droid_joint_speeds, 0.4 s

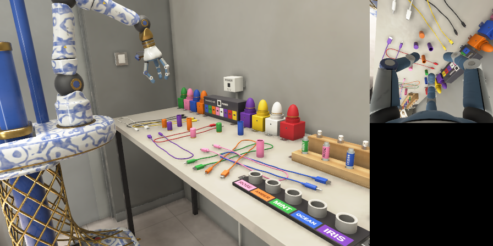R joints -22 0 -26 116 -1 51 -2, 460 -27 248, 23 -2 -97, 97 -2 23, 56, tips 0 -36 147, 31 18 147, -31 18 147. Torso joints 554. Base. Camera -88 -1195 360, 48 84 -26, 86 -51 -7

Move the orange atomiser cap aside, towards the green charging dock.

[0.03, 0.08, -0.02, 0.00, 0.12, 0.00, -0.11, 0.61, 0.000, 0.000, 0.000, 0.000, 0.000, 0.000, 0.000, 0.000, 0.000, 0.000, 0.000, 0.000, 0.000]
